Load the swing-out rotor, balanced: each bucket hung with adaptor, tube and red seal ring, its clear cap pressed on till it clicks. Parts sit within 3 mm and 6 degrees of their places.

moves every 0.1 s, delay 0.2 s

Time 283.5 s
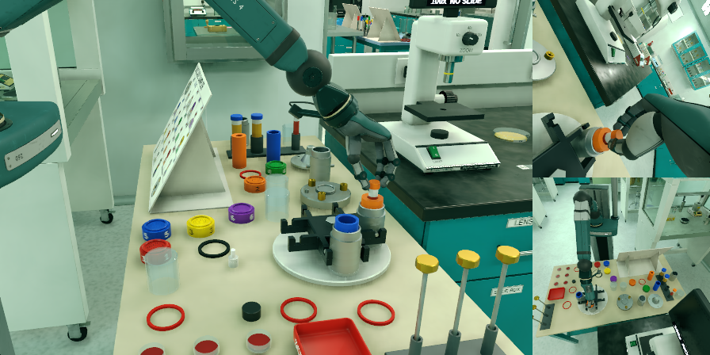C522 R550583452514596477592496539015t515532624i521561625m504561625e447480443

R500500500t500505499i500496499m500498500
R500501500t499500500i500499500m500499500
R500500500t500498500i500502500m500502500
R500499500t500496500i500504500m500504500
R499494502t500491500i500511500m500510500
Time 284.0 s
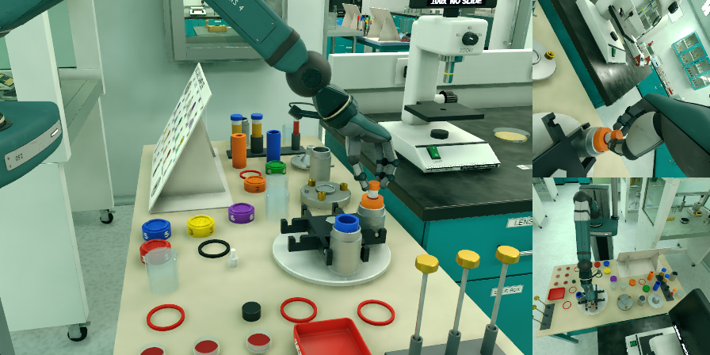C522 R550584452514596477592496539016t515531624i522561626m504562625e447480443

R497489507501500500500t500498500i500503500m500502500
R492487519502499501500t500489500i500512500m500511500
R486490531503498501500m500509500
R482495541504497501500
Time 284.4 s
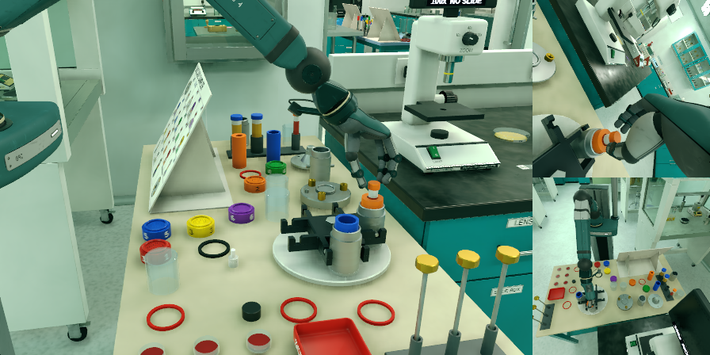C522 R549582453514597478592496539030t515524624i522569626m504569625e446478443

R481498546504497501500
R480500549504497502500
R479501550504497502500
R479501550504496502500
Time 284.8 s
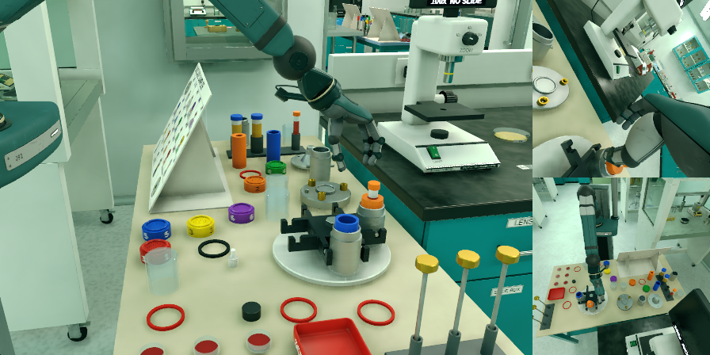C522 R543579468513598483590495542046t515516624i522577626m504578625e443474449

R479501550504496502500
R480501550504497502500
R479501550504497502500
R479501550504497503500
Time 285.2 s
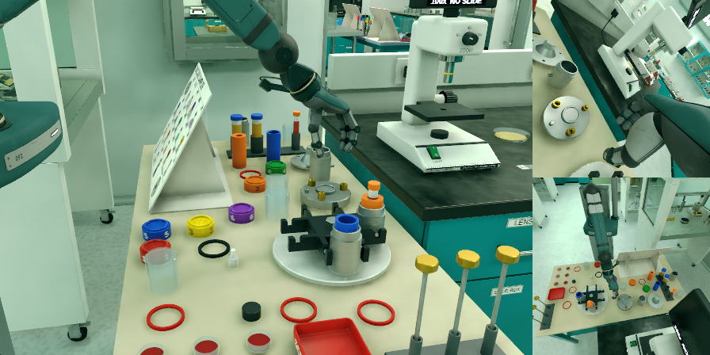C522 R534579489511599489588495547047t515516624i522578626m504578625e439473457

R479501550504496503500
R479501550504496502500
R479501550504496502500
R479500550504497503500
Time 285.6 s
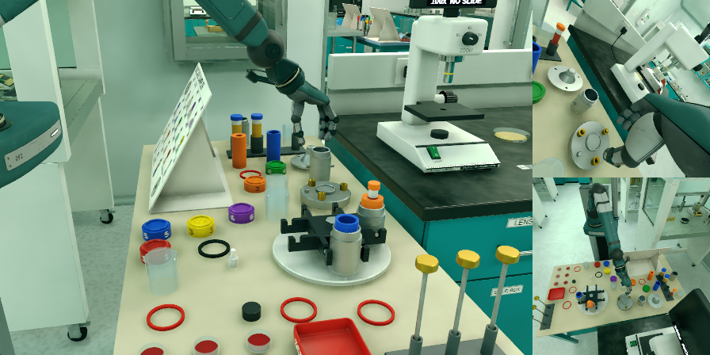C522 R526580509508600495586495551047t515516624i522578626m504578625e437473464

R479501550504497503500
R478501551504497503500
R478501550503497503500
R479501550503497503500
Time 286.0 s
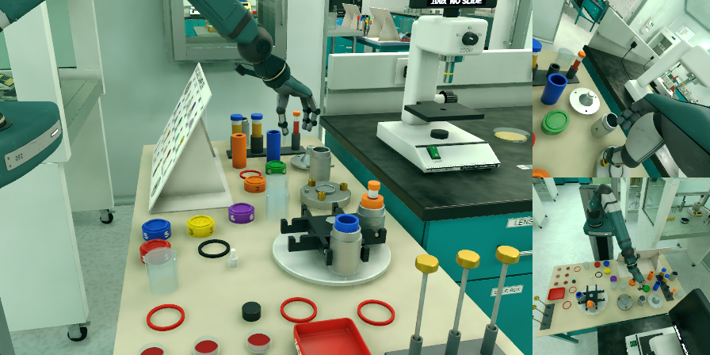C522 R517580529505600501583496555047t515516624i522578626m504578625e434475473

R479500550503497503500
R479501550503497503500
R479501549503497503500
R479501549503498503500
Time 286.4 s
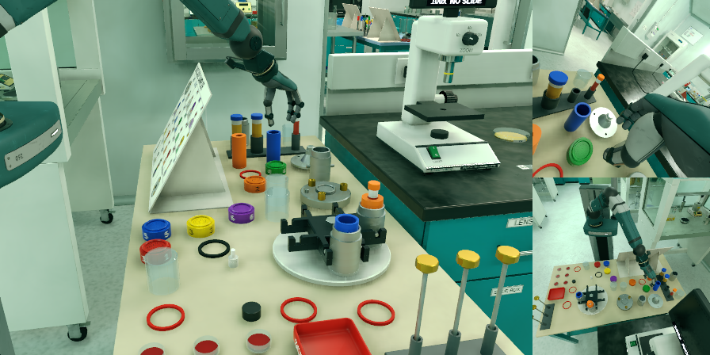C522 R509581550500600505581497559047t515516624i522578626m504578625e431479481

R479500549503498503500
R479501549503498503500
R480501546503499503500
R484501536502499503500
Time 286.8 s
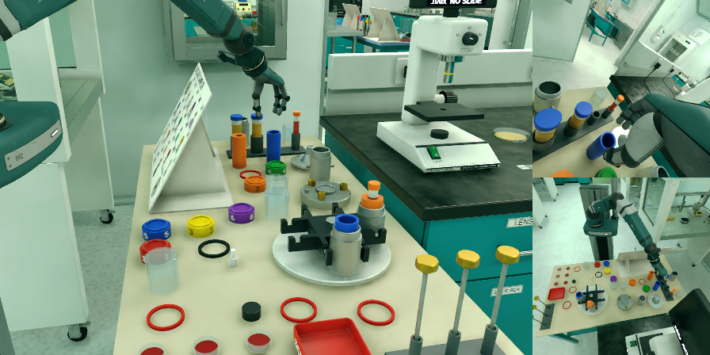C522 R500581570495599509579499561047t515516624i522578626m504578625e429486490

R489500525
R495500512
R497499504501500500500
R499499501
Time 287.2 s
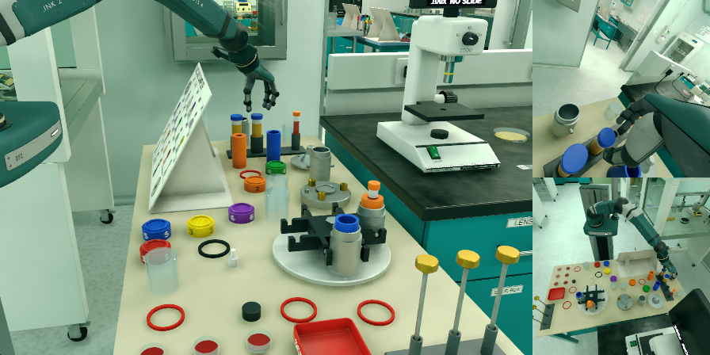C522 R494581585490599511578500563047t515516624i522578626m504578625e427493497

hold
hold
R500505500
R500509500
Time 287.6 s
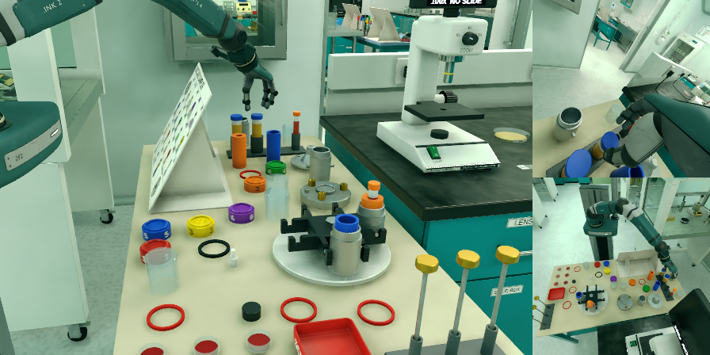C522 R493581587490599512578500563047t515516624i522578626m504578625e427494497

R500512500
R500511500t500506500i500494500m500495500
R500510499
R500508499t500506500i500494500m500495500
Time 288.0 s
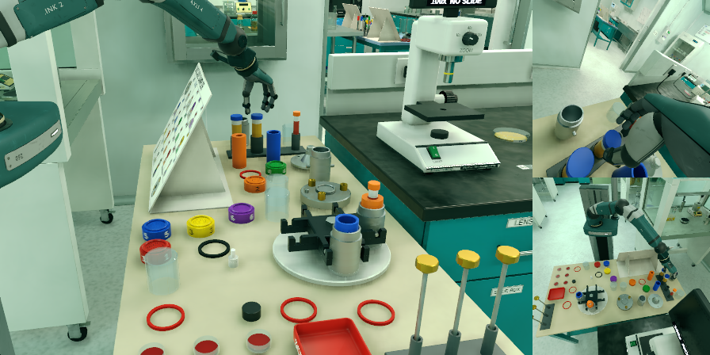C522 R493584587490599512578500563047t515516624i522578626m504578625e427495498

R500506499t500504500i500494500m500495500
R500503500t500504500i500494500m500495500
Rt500504500i500494500m500495500
Rt500499500i499499500m500495500
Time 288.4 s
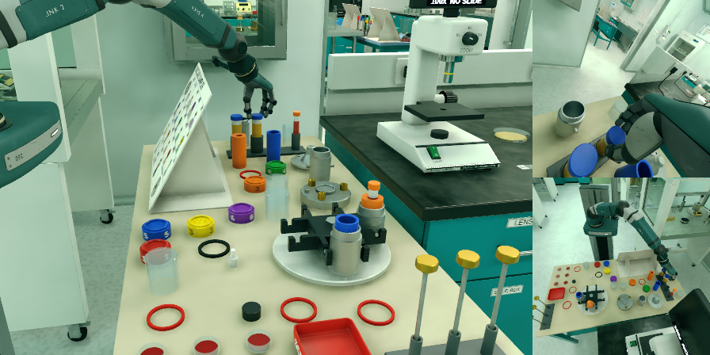C522 R493588587490599512578500563034t515522624i522571626m504572625e428497498

Rm500495500
Rt501506499i499495499m500499500
R500499500t501512498i500492498m500500499
R500492500
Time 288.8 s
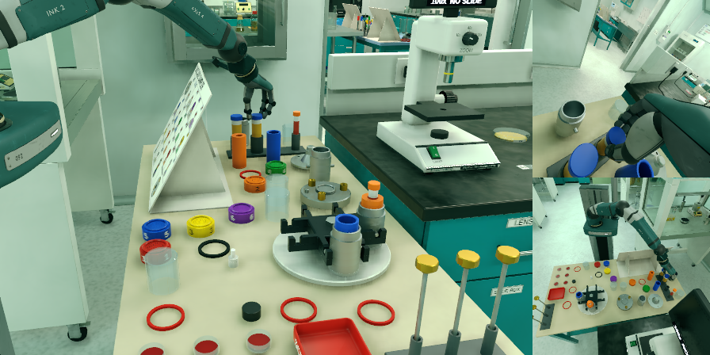C522 R493588587490599512578500563031t515521625i521568626m504567626e428497498

R500482500t501511498i500492498m500498499
R500466499
R501455497t501511498m500497499
R503453488500502500500i499491498
